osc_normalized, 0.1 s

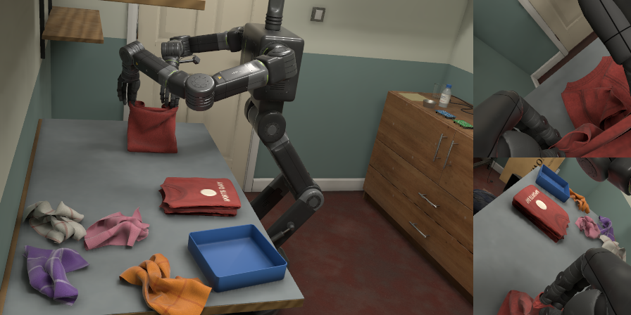R 356 39 169, 0 13 -99, 1 99 13, 0, tips 15 40 124, 21 53 126, 5 49 126, -13 47 122, -28 49 109. L 512 38 167, 0 13 -99, -2 99 13, 0, tips 15 -40 125, 21 -53 126, 4 -51 126, -13 -47 121, -28 -49 109. Base. Camera 608 1874 784, -26 -88 -40, -97 22 13

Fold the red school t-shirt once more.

[0.003, -0.045, -0.037, 0.034, 0.000, 0.001, 1.00, 0.000, 0.000, 0.000, 0.000, 0.000, 0.000, 0.000, 0.000, 0.000, 0.000, 0.000, 0.000, 0.000, 0.000, 0.000, 0.000, -0.041, -0.039, 0.013, -0.004, 0.001, 1.00, 0.000, 0.000, 0.000, 0.000, 0.000, 0.000, 0.000, 0.000, 0.000, 0.000, 0.000, 0.000, 0.000, 0.000, 0.000, 0.000, 0.000, 0.000]
